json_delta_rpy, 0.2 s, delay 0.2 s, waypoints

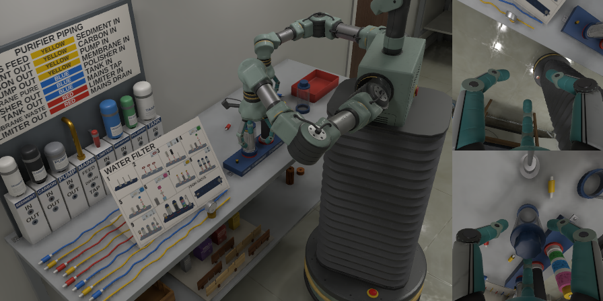R 552 -128 927, 0 -1 -100, -97 25 -1, 74, tips 0 -45 147, 39 22 146, -39 23 147. L 346 434 1121, 1 0 -100, 64 -77 1, 69, tips 0 43 147, 37 -21 147, -37 -21 147. Base. Camera -178 1556 2017, 39 -69 -60, -89 -45 -6

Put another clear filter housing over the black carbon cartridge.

{"right": {"position": {"x": 0.4, "y": -0.1, "z": -0.3}, "rotation": {"roll": 0.7, "pitch": 0.2, "yaw": -0.5}, "grip": 0.37, "thumb": {"thumb_x": 0.0, "thumb_y": 12.8, "thumb_z": 0.0}, "index": {"index_x": -10.0, "index_y": -6.0, "index_z": 0.0}, "middle": {"middle_x": 10.1, "middle_y": -6.1, "middle_z": 0.0}}, "left": {"position": {"x": -0.1, "y": 0.4, "z": -0.2}, "thumb": {"thumb_x": 0.0, "thumb_y": -0.2, "thumb_z": 0.4}, "index": {"index_x": 0.2, "index_y": -0.2, "index_z": 0.0}, "middle": {"middle_x": -0.3, "middle_y": -0.2, "middle_z": 0.0}}, "base": {"forward": 0.0, "left": 0.1, "turn_left": -0.1}}
